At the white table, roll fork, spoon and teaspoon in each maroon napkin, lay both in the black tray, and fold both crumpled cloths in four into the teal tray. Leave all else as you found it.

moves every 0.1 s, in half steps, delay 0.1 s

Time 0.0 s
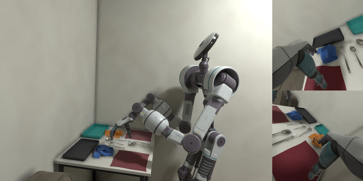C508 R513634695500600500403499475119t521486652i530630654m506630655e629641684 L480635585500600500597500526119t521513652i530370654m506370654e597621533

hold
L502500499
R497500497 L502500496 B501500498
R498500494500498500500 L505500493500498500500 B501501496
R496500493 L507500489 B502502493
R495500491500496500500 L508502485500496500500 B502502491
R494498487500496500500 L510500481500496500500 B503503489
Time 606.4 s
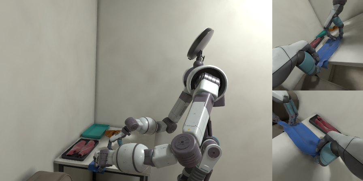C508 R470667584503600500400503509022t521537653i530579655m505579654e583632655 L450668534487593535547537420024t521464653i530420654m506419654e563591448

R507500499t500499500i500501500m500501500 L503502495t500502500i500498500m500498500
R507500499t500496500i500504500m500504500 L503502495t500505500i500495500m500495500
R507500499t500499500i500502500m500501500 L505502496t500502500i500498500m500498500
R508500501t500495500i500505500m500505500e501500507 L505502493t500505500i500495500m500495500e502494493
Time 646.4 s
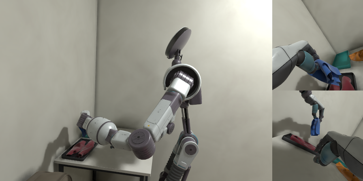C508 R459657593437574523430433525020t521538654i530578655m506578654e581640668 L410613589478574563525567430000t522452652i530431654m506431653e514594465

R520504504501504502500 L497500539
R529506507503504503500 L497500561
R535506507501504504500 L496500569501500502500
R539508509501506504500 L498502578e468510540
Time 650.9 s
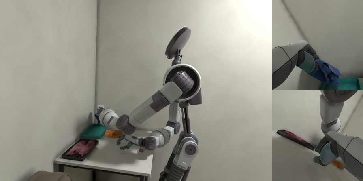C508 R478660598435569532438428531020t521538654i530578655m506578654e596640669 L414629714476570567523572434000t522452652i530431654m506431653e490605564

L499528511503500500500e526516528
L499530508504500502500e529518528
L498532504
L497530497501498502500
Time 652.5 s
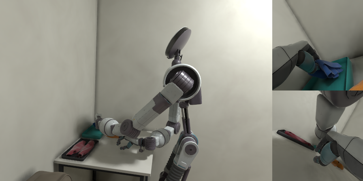C508 R478660598435569532438428531020t521538654i530578655m506578654e596640669 L411650704475568569523573436000t522452652i530431654m506431653e498612562

L497526481496500498500
L496526483496500498500
L497526484496500498500
L498526486496500498500
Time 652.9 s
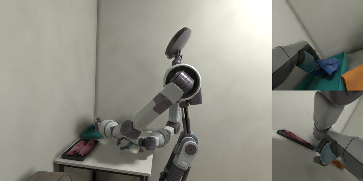C508 R478660598435569532438428531020t521538654i530578655m506578654e596640669 L411656700476570567524571434000t522452652i530431654m506431653e498613561

L498520488496500498500
L498514494
hold
L500504500
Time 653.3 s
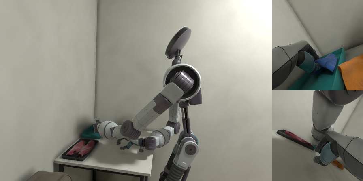C508 R478660598435569532438428531020t521538654i530578655m506578654e596640668 L411660698477572566524570433000t522452652i530431654m506431653e498613561

L499500498
hold
hold
L500504506490500498500
L502508512482500494500
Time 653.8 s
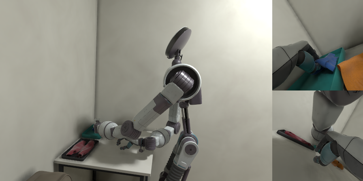C508 R478660598435569532438428531020t521538654i530578655m506578654e596640668 L411660698477572565525569432000t522452652i530431654m506431653e497612560

L500508516477500491500
L503514516472502489500e409406498
L499510514470502489500e403384512
L499506511470502489500e411374528
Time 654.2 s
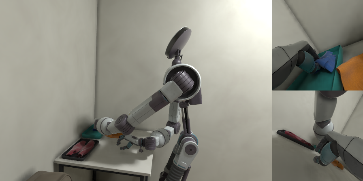C508 R478660598435569532438428531020t521538654i530578655m506578654e596640668 L411663701483585549528552420000t522452652i530431654m506431653e480595560

L498504510470500489500e427370547
L498504507471500488500e447382558
L498504504475500490500
L498504504479500491500e488450542
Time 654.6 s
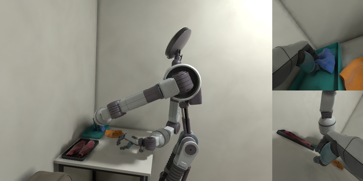C508 R478660598435569532438428531020t521538654i530578655m506578654e596640668 L411665702489594532532534411000t522452652i530431654m506431653e469572570

L498502501486500496500
L500500500493500498500
hold
hold
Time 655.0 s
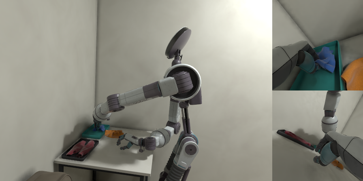C508 R478660598435569532438428531020t521538654i530578655m506578654e596640668 L411665701490596526533528410000t522452652i530431654m506431653e468569573

hold
hold
L502500499499500498500t502481493
L503498495496500498500t501488496i500508497m500502499e499498496
L502498493495500497500t500501500i500498500m500496501e499498496
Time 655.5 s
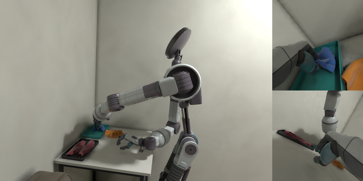C508 R478660598435569532438428531020t521538654i530578655m506578654e596640669 L411665701491596525533527409000t522452652i530431654m506431653e468568573

L502500493495500497500t499505501i500496500m500497501e499498498
L502502496496500498500t499509501i500492500m500493501
L500500497494500500500t499507501i500495501m500497501e500500500
L502498496494500500500t500506501i500494501m500495501e502504499
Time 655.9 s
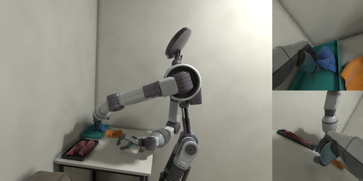C508 R478660598435569532438428531020t521538654i530578655m506578654e596640669 L411665700492597522533523409011t521457653i530426654m506426654e468568573

L503502495495500497500t500502500i500498500m500499500e503506497
L500498494496500498500t500504500i500496500m500496500e502502499
L502500496496500498500t500501500i500501500m500500499e502504499
L500500497494500500500t500503500i500497500m500497500e500504500
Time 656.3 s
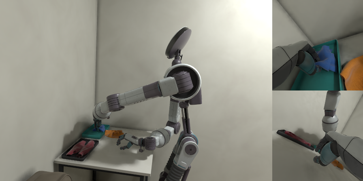C508 R478660598435569532438428531020t521538654i530578655m506578654e596639669 L412665699493598518533519408020t521462653i530421655m506422655e468569572

L502500496493500498500t500501500i500499500m500499500e500506500
L502500496495500497500t500505500i500495500m500495500e502506499
L499496496496500498500t500501500i500499500m500499500e502504499
L500500494496500498500t500504500i500497500m500496500e503506500
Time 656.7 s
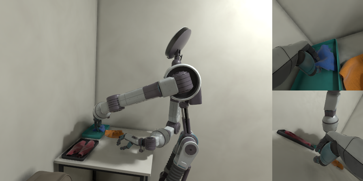C508 R478660598435569532438428531020t521538654i530578655m506578654e596640669 L412664698495599514534515407026t521465653i530419655m506419654e468570572

L503502495496500498500t500501500i500499500m500499500e503506500
L503500495493500498500t500505500i500496500m500496500e502506496
L503500492t501507500i500493500m500493500e500506494
Lt501510500i500490500m500490500e499504496
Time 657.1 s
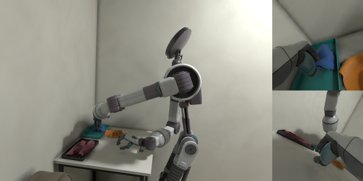C508 R478660598435570532438428531020t521538654i530578655m506578654e596640668 L413664697496599511534511407032t521468653i530416655m506416654e469571571

Lt500509500i500491500m500490500
Lt500506500
Lm500498500
hold
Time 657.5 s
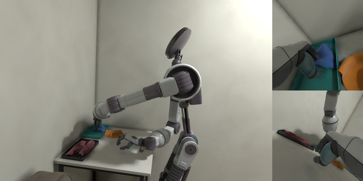C508 R478660598435569532438428531020t521538654i530578655m506578654e596640669 L413665696496599510534511406052t521478653i530406655m506405654e469571571

hold
L502486499503500500500
L500472497504500502500
L500458494507500502500
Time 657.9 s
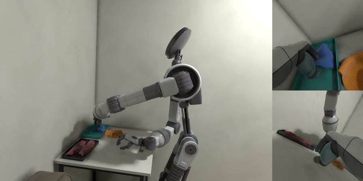C508 R478660598435569532438428531020t521538654i530578655m506578654e596640669 L413661696495599512534513407052t521478653i530406655m506406654e467570569

L505456490510500502500
L503456485514500504500
L503454482515500505500
L504460473517500504500e485492436
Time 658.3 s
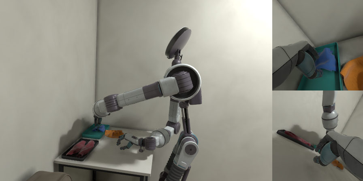C508 R478660598435569532438428531020t521538654i530578655m506578654e596640669 L413653694493598519533520408052t521478653i530406655m506406654e464567558

L504462468517502504500
L504466462517502504500
L506470461517500504500
L504478465513500502500
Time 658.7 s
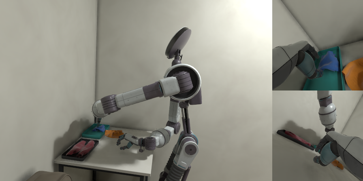C508 R478660598435569532438428531020t521538654i530578655m506578654e596640669 L414645688489595530532532411052t521478653i530406655m506406654e463568543

L502484472510500502500
L501492486
hold
hold
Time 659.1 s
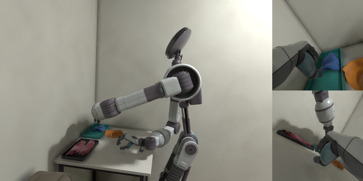C508 R478660598435569532438428531020t521538654i530578655m506578654e596640669 L414643683488593535532538413052t521478653i530406655m506406654e464570537

hold
L498512501505502503500
L495526504512506505500t500499500i500501500
L495542507520508504500
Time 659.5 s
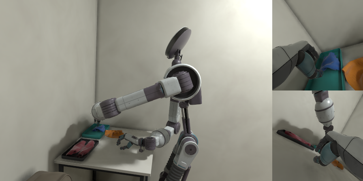C508 R478660598435569532438428531020t521538654i530578655m506578654e596640669 L414645684487591539529541414052t521478653i530406655m506406654e464570538

L489542509524508506500
L491546511522506507500
L498546513521508506500
L505544515518506506500
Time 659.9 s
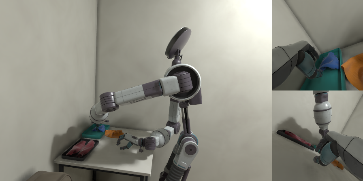C508 R478660598435569532438428531020t521538654i530578655m506578654e596640668 L412653686485584552523554419051t521477653i530407655m506406654e461563549

L503534519515506505500
L504530517513504502500
L503520516510502502500
L502512509
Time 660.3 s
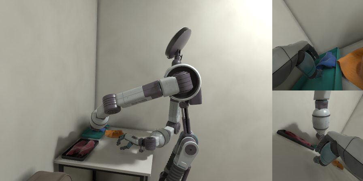C508 R478660598435569532438428531020t521538654i530578655m506578654e596640668 L413659690485577562518563425051t521477653i530407655m506406654e465570556

L503506503
hold
hold
L497500505500502500500
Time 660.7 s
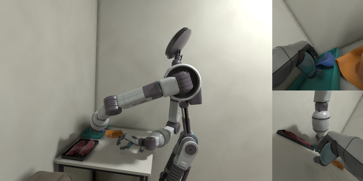C508 R478660598435569532438428531020t521538654i530578655m506578654e596640668 L413660691485576563518564426051t521477653i530407655m506406654e465571556

L496500514503502500500
L495500522504504502500
L498504525503504500500
L496500527503504500500
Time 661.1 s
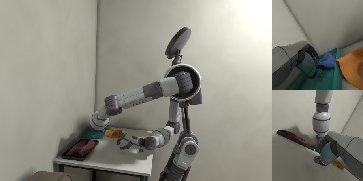C508 R478660598435569532438428531020t521538654i530578655m506578654e596640668 L412661695486575565516566427051t521477653i530407655m506406654e466571562

L502500527e512514527
L504502526
L505500527501500502500
L504498526
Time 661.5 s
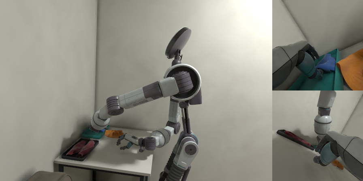C508 R478660598435569532438428531020t521538654i530578655m506578654e596640668 L412660700487575565515567427051t521477653i530407655m506406654e469573568

L504502523
L504500520e509510513
L502500514e508512506
Le504508502
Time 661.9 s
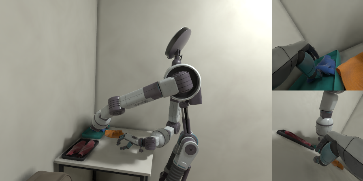C508 R478660598435569532438428531020t521538654i530578655m506578654e596640668 L413661704486574566515567427051t521477653i530407655m506406654e471575571

L500498503
hold
hold
hold
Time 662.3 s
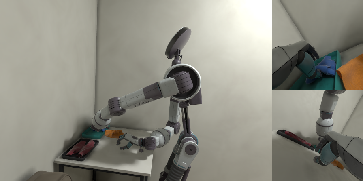C508 R478660598435569532438428531020t521538654i530578655m506578654e596640668 L413660705486574566515567427051t521477653i530407655m506406654e471575571

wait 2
L500502497t500498500i500503500m500503500
L502502496t500496500m500501500e502508490
L502502496t500499500i500502500e504512489
L500502494t500497500i500503500m500503500e502510490
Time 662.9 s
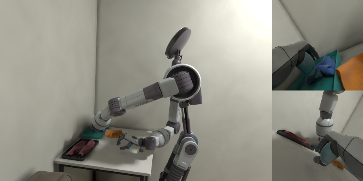C508 R478660598435569532438428531020t521538654i530578655m506578654e596640669 L414661704486574566515567427046t522475653i530409655m506407654e471577570

L500502494t500496500i500505500m500505500e500506494
L499502496i500506500e500504494
L500502497t500495500i500505500m500505500
L502504496t500496500i500505500m500505500
